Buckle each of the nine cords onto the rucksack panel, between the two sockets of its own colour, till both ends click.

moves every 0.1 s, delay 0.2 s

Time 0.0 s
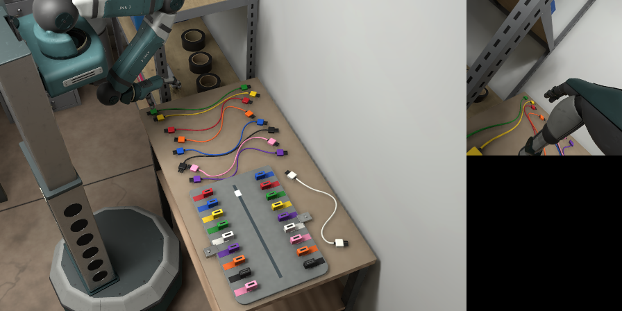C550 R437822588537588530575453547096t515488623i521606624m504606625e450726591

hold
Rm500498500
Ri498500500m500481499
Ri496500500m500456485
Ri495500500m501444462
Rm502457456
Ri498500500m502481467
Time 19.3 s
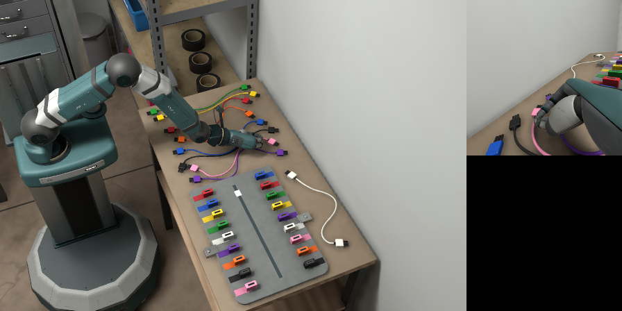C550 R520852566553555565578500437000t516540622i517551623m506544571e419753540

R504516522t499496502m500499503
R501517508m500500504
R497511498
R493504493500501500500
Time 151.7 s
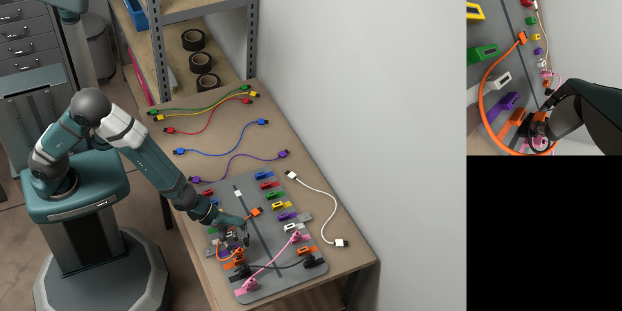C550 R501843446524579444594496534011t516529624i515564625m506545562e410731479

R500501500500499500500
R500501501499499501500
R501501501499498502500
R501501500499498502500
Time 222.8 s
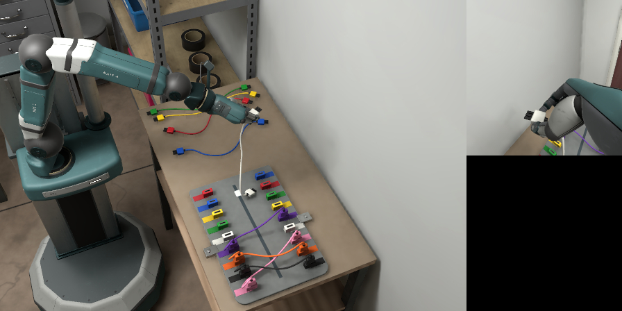C550 R508771511558566548564499423012t515528624i515563626m507546562e372717515

R458517473495503506500t503527490i505473489
R460521474492501509500t503530488i505470487
R463524475491499511500t504533486i507468485
R468526478489496513500
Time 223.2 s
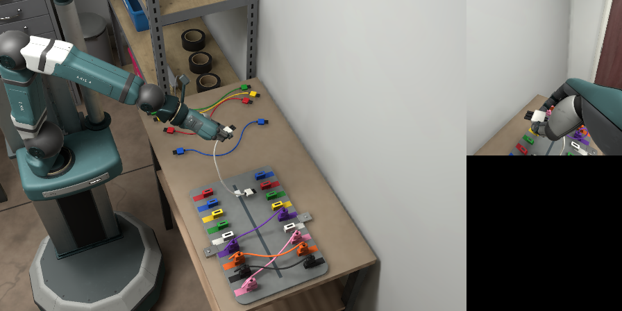C550 R490777499557571541559499419011t515528624i515563626m507545563e358715516

R473527481489494513500
R479528485489492513500
R485527489489490512500
R491525492489489510500
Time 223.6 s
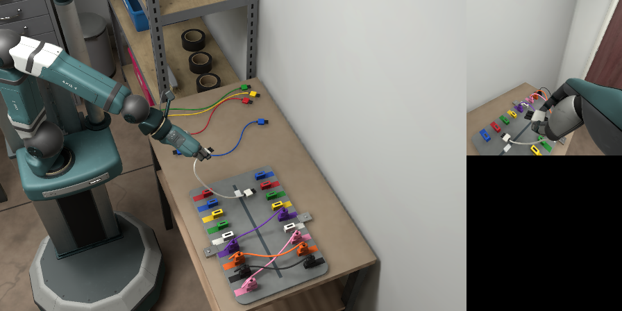C550 R475789490542585532563498423010t515529624i515563626m507545563e353715517

R495524495489488509500t503529489i506471487
R499523499489487508500t502521493i504478492m500501499
R502522501490486507500t501515496i503484495
R504521502490486506500
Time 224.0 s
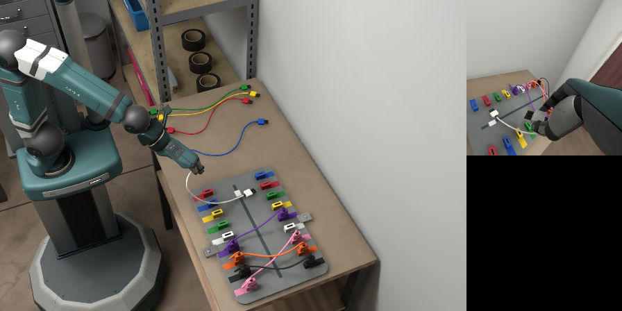C550 R469801486524594523576497435010t515529624i515563626m507545563e357715515

R504521503490486505500
R504521504490486505500m500500501
R505521504490485505500
R506520502490485504500
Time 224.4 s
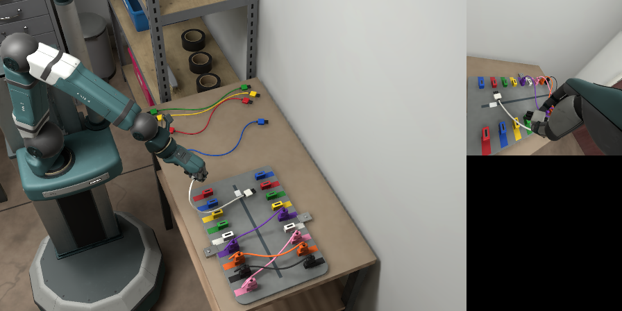C550 R470810487511599512588496453012t515528624i516563626m507546562e364716513

R506519501490486503500
R507518499490486502500
R508517497489486502500
R510515494488486501500
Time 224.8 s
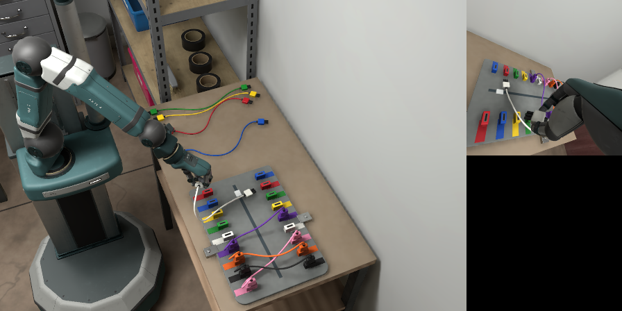C550 R472819487503600498597496474012t515528624i516563626m507546563e372717511

R511513491487486499500
R512510488487487497500
R514509486487488497500t502518494i502483494
R515508485486489497500t502516495i502485495
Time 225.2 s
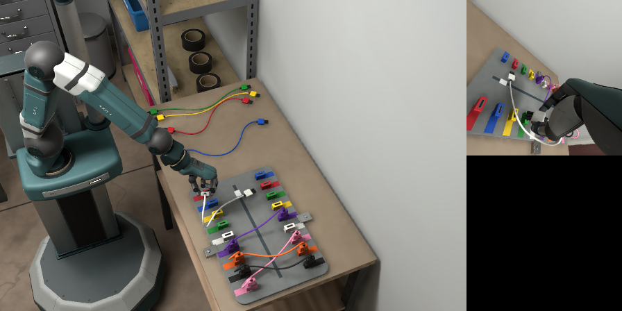C550 R477826484504598481600495496012t515528624i516563626m507546563e379719509

R514508484486489497500t503520494i503481494
R514508484486489497500t503523493i504478492
R515509483485490496500t503526491i504475490
R515510483485490496500t502522492i502478491
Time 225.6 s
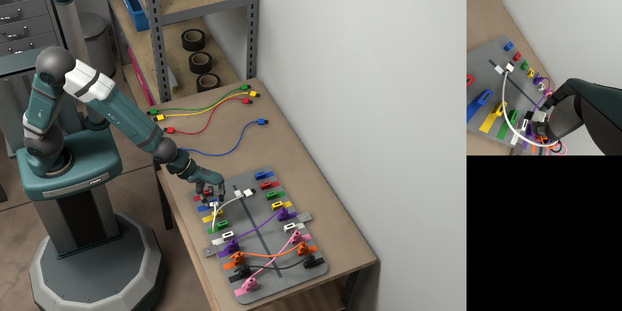C550 R483830477513592463599492515012t515528624i516563626m507546563e386722507

R513512484485491497500t502519494i501481493
R511518487487492498500t502515496i500484495
R509522490489494499500
R505522494494497499500
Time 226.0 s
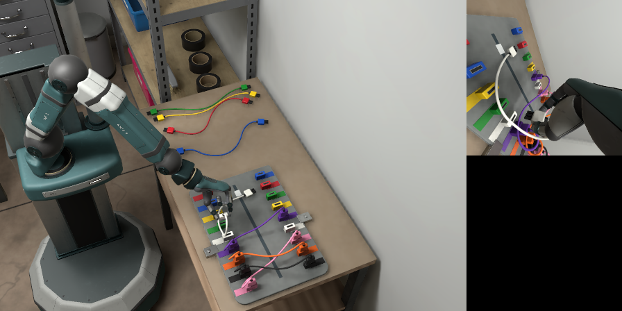C550 R490834469524581446595493531011t515529624i515563626m507546563e394726504

R501518498
R500510500
R500503500500500500500
hold
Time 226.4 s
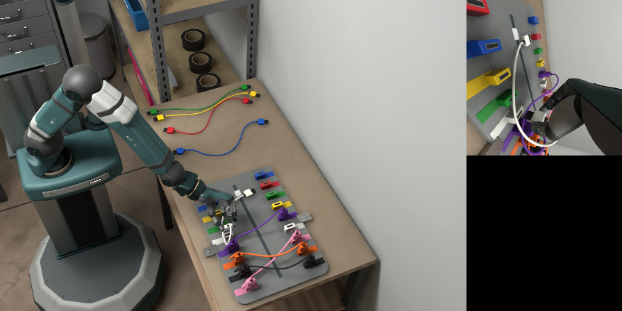C550 R493842466528575440593495537012t515528624i515563626m507546563e402732501

hold
R499500500499499500500
R499501500498498501500
R499502500498498501500
R500502500498498500500
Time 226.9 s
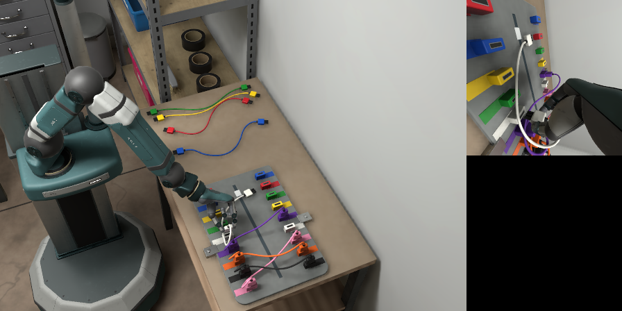C550 R493843466528574439593496538012t515528624i515563626m507546563e402732500

R500501500498498500500
hold
R499501500
R499503500
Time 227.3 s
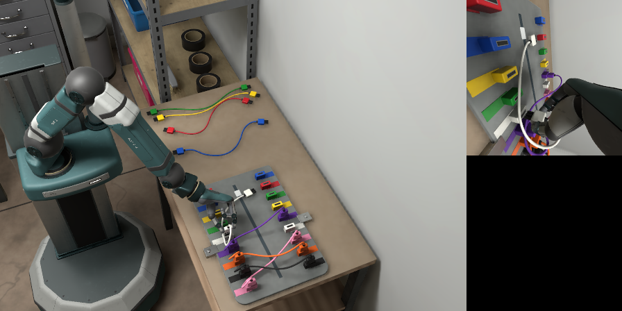C550 R493844466529572437592498540012t515528624i515563626m507546563e403732500

R500504500
R500503500
R500503500
R500503500
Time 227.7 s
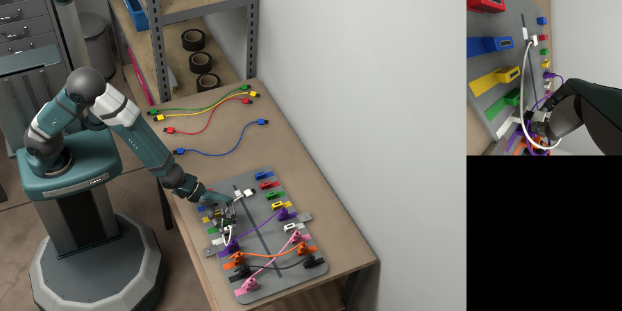C550 R492845466529572437591498540012t515528624i515563626m507546563e403733500

R500503500500500499500
R499504501500500498500t502518494i503483494
R498505501500500498500t503521493i504480493
R499506501t504524492i504476491
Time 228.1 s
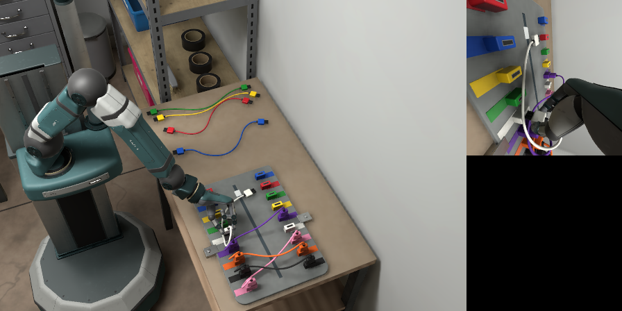C550 R493846466530572437591497540012t514528624i515563626m507546563e404733500

R499506500t505527490i505473489
R499506500500500500500t506530488i506470487
Rt507533486i507468485
hold
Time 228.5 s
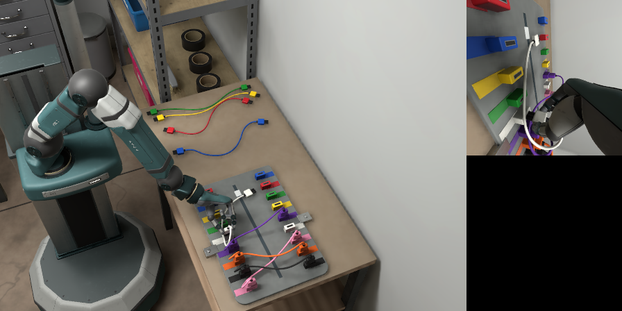C550 R492846466531571437591495540011t513529624i515563626m507546563e405734500

R500504500
R500500500501500502500
R500496500501500503500
R501493500500499503500
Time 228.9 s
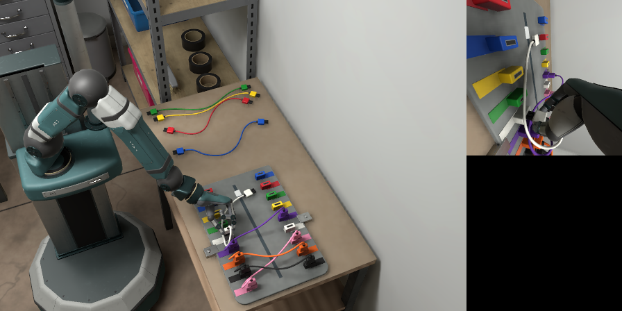C550 R492846466532571437591495540010t513529624i515563626m507546563e405734500

R501492499t504530488i506470487
R500495499500500501500t502522492i504477491m500500499
Rt502515496i503484495
hold
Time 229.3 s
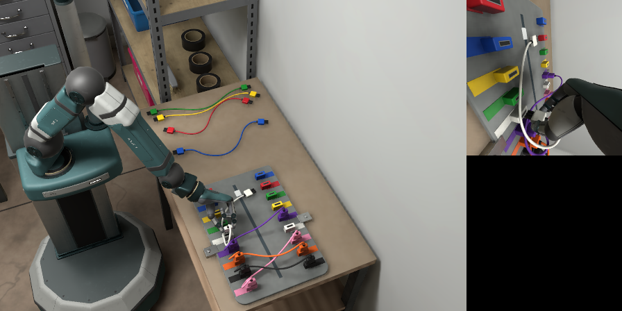C550 R492844466530572437591498541011t516529624i515563626m507546563e403732500

Rt501516496
R500500500i502485495
R501500498502501502500
R503500495504503504500
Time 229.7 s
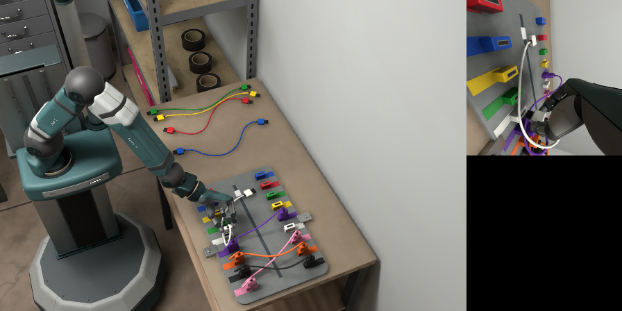C550 R492844466529572437591498541012t516528624i516563626m507546562e402732500

R504500492505504505500
R504500491505504505500
R503499492505504504500
R502500494504503503500
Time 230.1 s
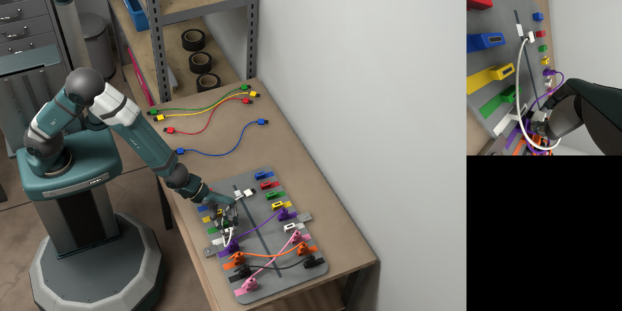C550 R493844463522577440593501537012t516528625i515563626m507546562e403733500

R501503497502502502500
R501506499
R500507500
R500506500
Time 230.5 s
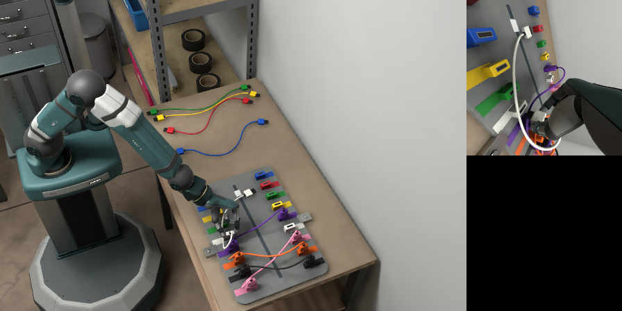C550 R494845461517581443594503533012t516528624i515563626m507546562e403733499

R499503502
R498501504500499500500
R497500506
R498500506500499500500
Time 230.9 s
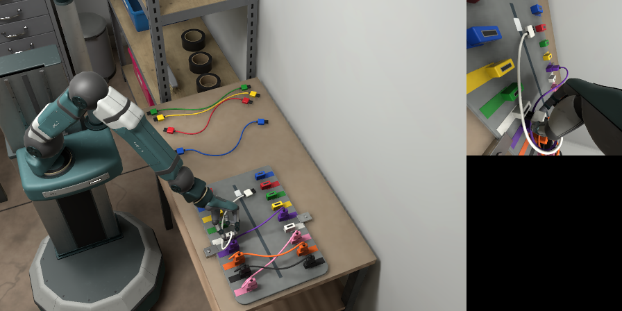C550 R494847462517581443594503533012t515528624i515563626m507546562e405734498

R498500505499499500500
R498499505499499500500t503518494i503483494m500499501
R498496503t503521493i503479493
R499494502t504525491i504476491
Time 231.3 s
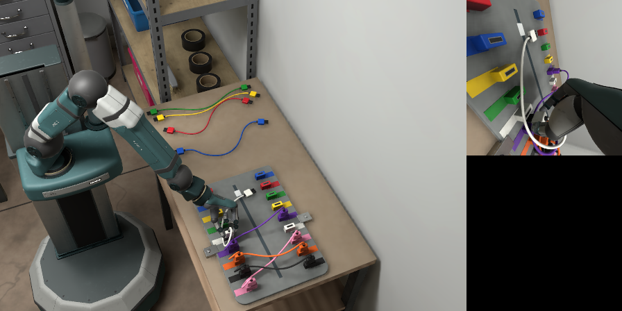C550 R493847464518580443594504535012t514528624i515564626m507546562e404734499

R499493501t504527490i505473489
R499493502t505530488i506470487
R498494504501500500500t503523492i504476491
R497496507t502515496i503484495m500501499
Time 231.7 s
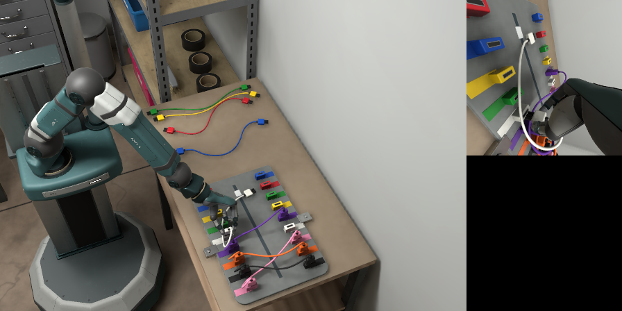C550 R493845465518580443593504535010t515529624i515564626m507545563e403733500

hold
hold
Rt501516495m500500501
hold
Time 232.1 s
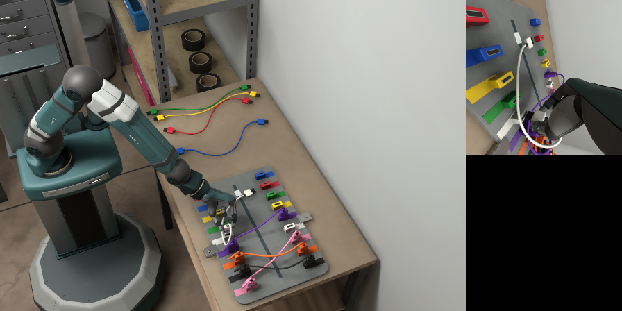C550 R492843467519581444593503536011t515528624i516564626m507546562e401731501

hold
R500501500499500499500
R500501500499499498500
R500501499498499498500
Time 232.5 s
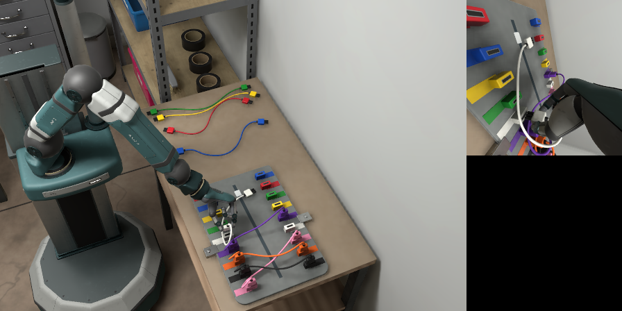C550 R492843466519581444593503536011t515529624i516564626m507545563e401731501

R500501499498499497500
R501501499498499497500
R501501499498499497500
R500501499
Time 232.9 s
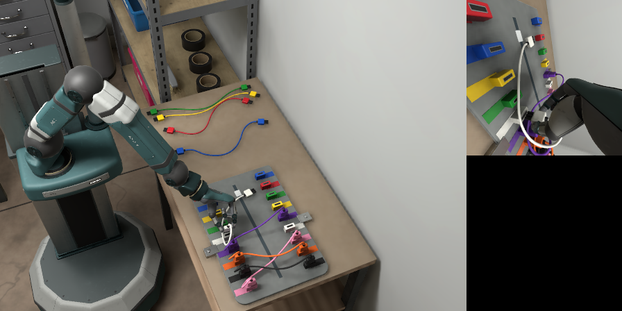C550 R492844466523578442593501537011t515529624i516564626m507545563e402732501

R500501499499500498500
R500502499
R500502500
R500502500
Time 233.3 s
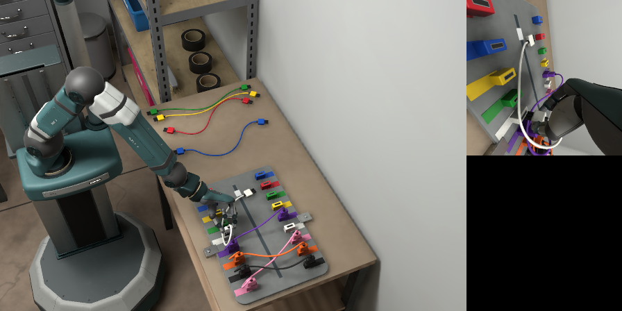C550 R493844466525576440593498537011t515529624i516564626m507545563e402732500

R500503500
R500504500
R500504500
R499503500500500499500
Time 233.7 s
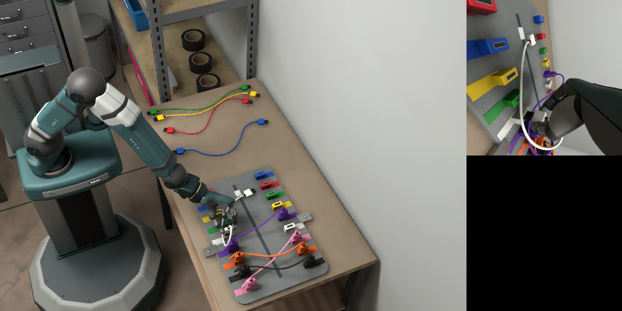C550 R493846466525576440593498537011t515529624i516564626m507545563e403733500

R499503500500500498500
R499504500500501498500
R499504500t503517495i502482494
R499503500500500499500t504521493i503479492
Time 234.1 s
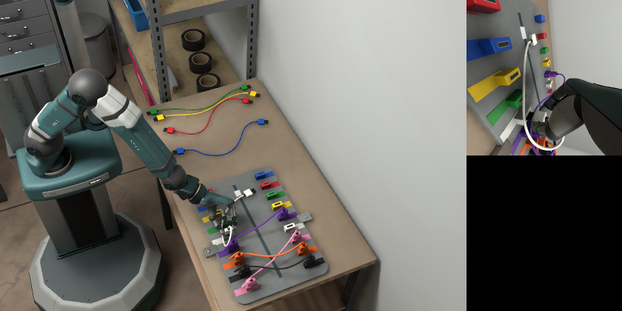C550 R493847466527576440593497537011t514529624i516564626m507545563e404734500

Rt505524492i504476491
R500503500t506527490i505473489
Rt506530488i505470487
Rt506532486i505467485
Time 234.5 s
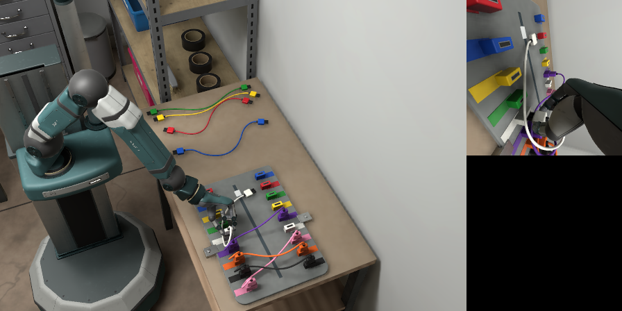C550 R493847466528575440593495537011t514529624i516564626m507545563e405734500

hold
R498505501501501497500
R497507501501502495500
R498509501501501496500
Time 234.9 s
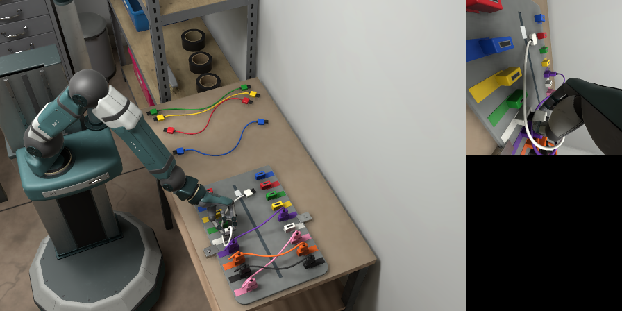C550 R493847466528575440593494537010t513530624i516564626m507545563e405734500

R499510500500501497500
R499510500500501497500t508531487i505467484
R499512499501501498500
R499513499501501499500
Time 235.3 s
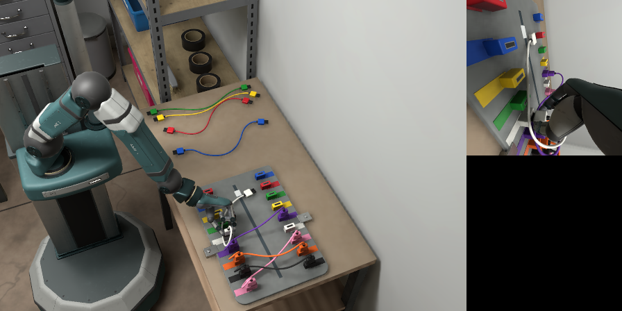C550 R492849466532573440593488535009t512531623i516564626m507545563e406735499

R499514499501501499500t507528489i506467485
R500516499501501499500t508526490i506467486
R501516499
hold
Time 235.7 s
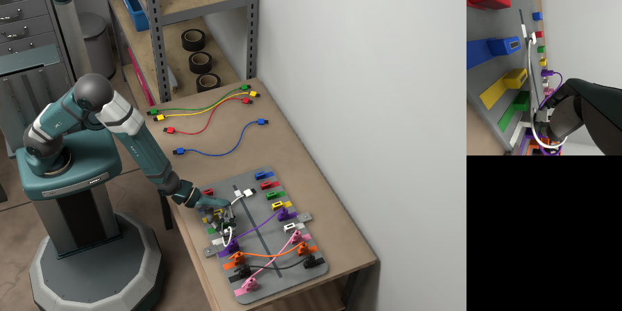C550 R492850466535572440593483534009t509532622i515565626m507545563e408737498

Rt509528490i507466485
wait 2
R502508499t508526491i506467486
R502504498t508514496i504480493m500498503
R502503498500500501500t506497500i501499498m500497506
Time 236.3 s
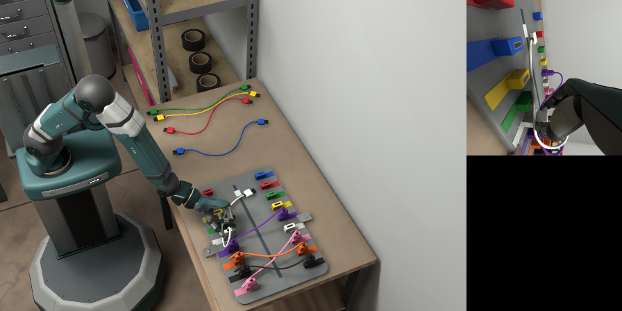C550 R492851466535571440593483533009t509532623i515565626m507545563e409738498

R501502499t505489501i500508499m500499510
R501501499t504488502i499510500m499500509
R501498500t504488501i499509500
R497489506500499500500t501495500i500504500
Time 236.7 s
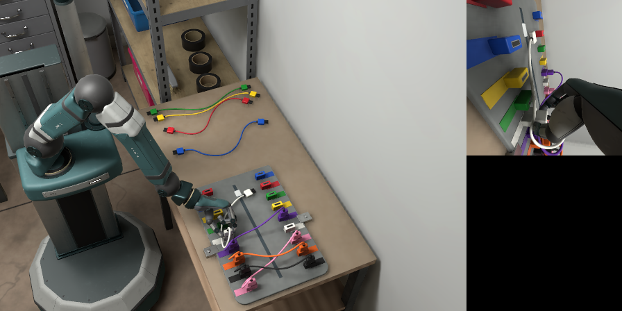C550 R492851466534572440593483533016t514526623i516569625m507543570e408737498

R493482511501499500500t500499500i499500500
R493478514506501498500t499502500i500499500
R496479516511504496500
R499485514514506495500i500499500
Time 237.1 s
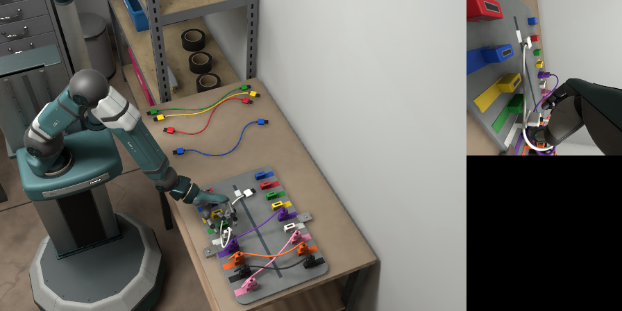C550 R490845469535573441593483534026t516518624i515575625m506543574e405734500

R502492510516508495500
R503496508517508495500
R503497508516508495500
R502498508516508495500
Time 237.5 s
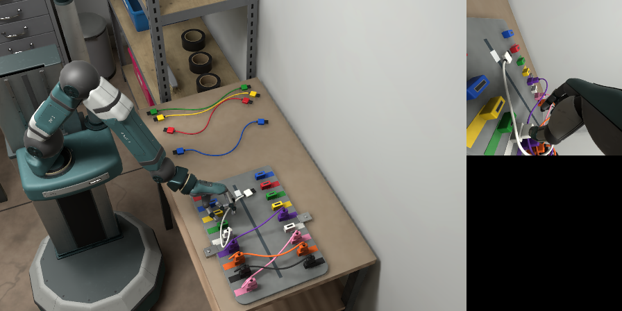C550 R490840475536582454593470519025t515520624i515575625m506543574e399730503

R503498508516508495500
R503499508517508494500
R503499508517508494500
R502500508517508495500
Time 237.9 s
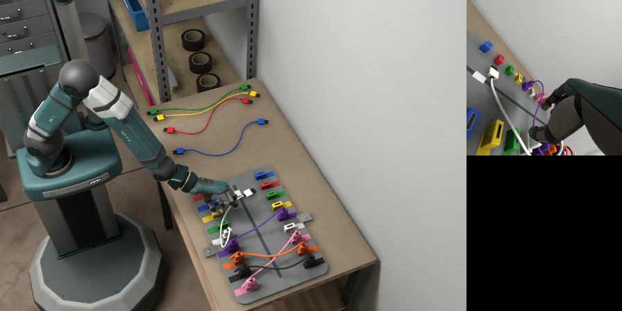C550 R492839479538588471592460499025t515520624i515575625m506543574e399729504

R502500508517508495500
R502500508516508495500
R503501507516508495500
R503502507517508495500
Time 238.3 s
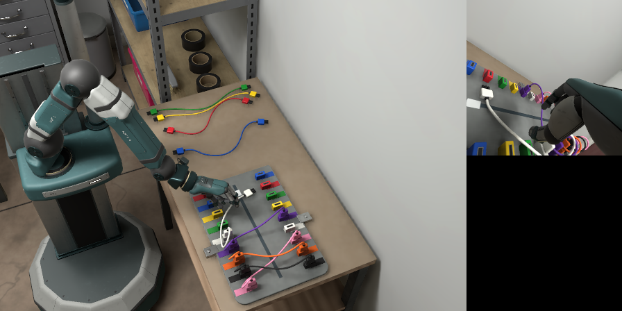C550 R493839483542590488587456477025t515520624i515575625m506543574e399729504

R502503508517508495500
R502504508517508495500
R502505508516507495500
R503505508516507495500
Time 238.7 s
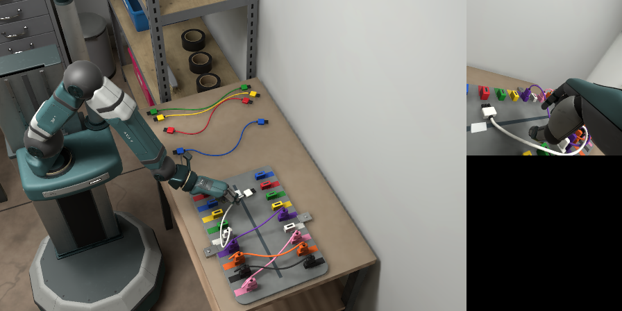C550 R494840487549587506580459456025t515520624i515575625m506543574e401731504

R502506508517507496500
R502507508517507496500
R502508508517507495500
R502509508517507495500
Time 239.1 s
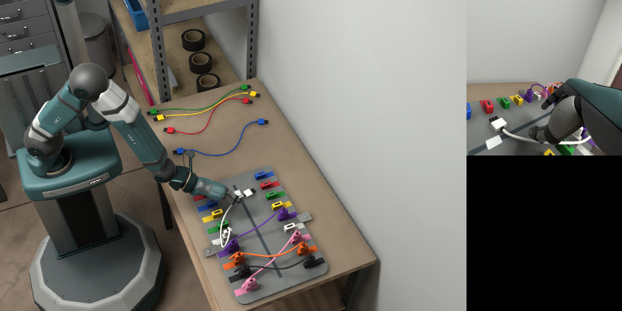C550 R496842491556580521571467438025t515520624i515575625m506543574e404733504

R502509508518507496500
R502509509518507496500
R502509509517507495500
R502509508516506496500
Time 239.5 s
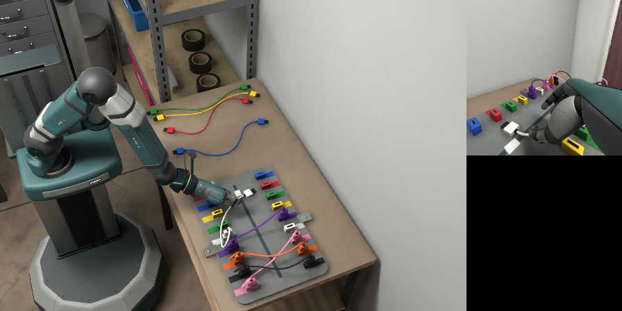C550 R497845495564569534561481423025t515520624i515575625m506543574e409736504

R502507507514505497500
R501506506511504497500
R501504504508503498500
hold
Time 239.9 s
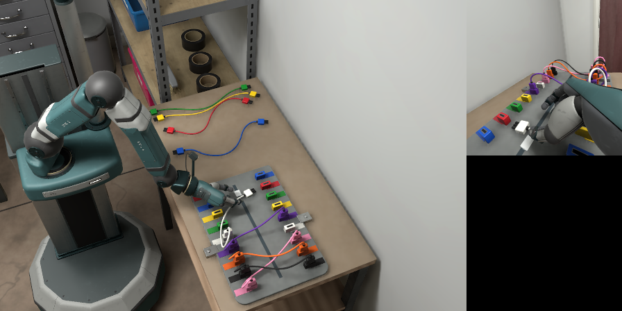C550 R498848499571556542554496416025t515520624i515575625m506543574e413740505

R500500501502501500500
R499500500501500500500
hold
R501501501
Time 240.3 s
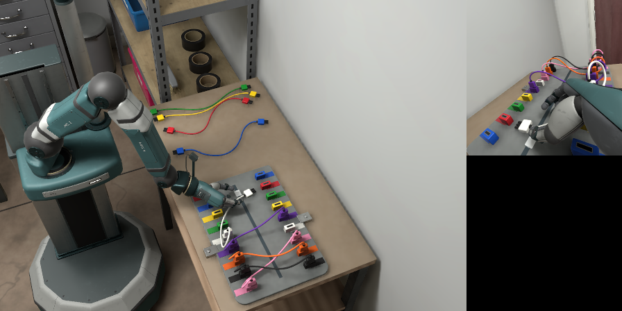C550 R498849499573553544552500414025t515520624i515575625m506543574e414741505

R506505504499499501500
R511509507499498501500
R516513510499497501500
R518514512499497501500
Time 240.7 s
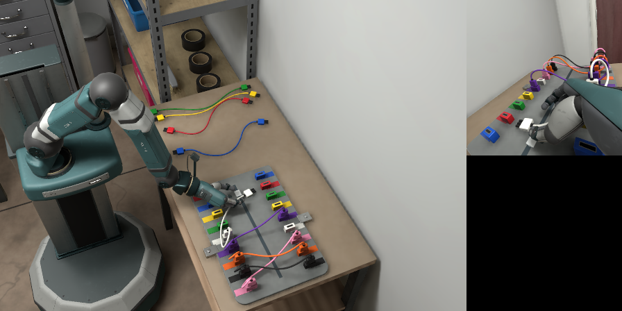C550 R500851501572554545553500415025t515520624i515575625m506543574e415742506

R515512510499497501500
R511508508
R506503504
hold
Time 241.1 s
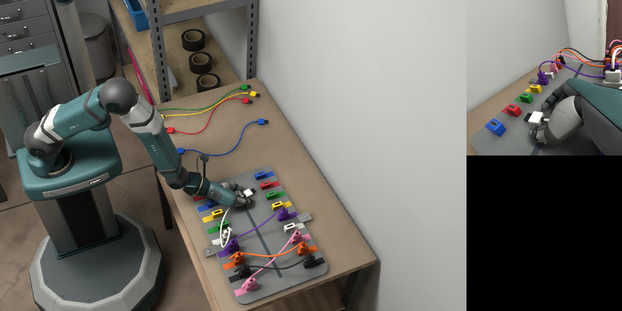C550 R507856505569555547557500418025t515520624i515575625m506543574e420748507

R500501500500500500500
Rt499504500i500495500
hold
hold
Rt499504500i500495500
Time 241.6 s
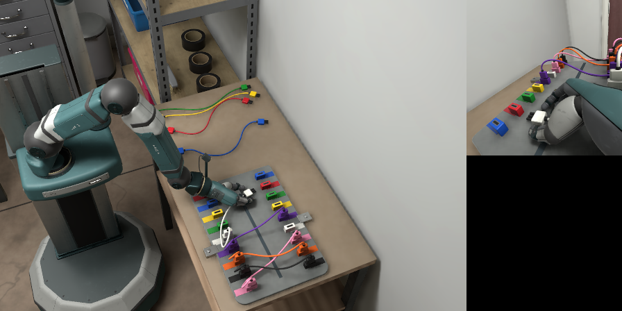C550 R508856506569555548557500418023t516521624i515573625m506543574e421749508

Rt499504500i500495500
Ri500495500
Rt499504500i500495500
Rt499504500i500495500
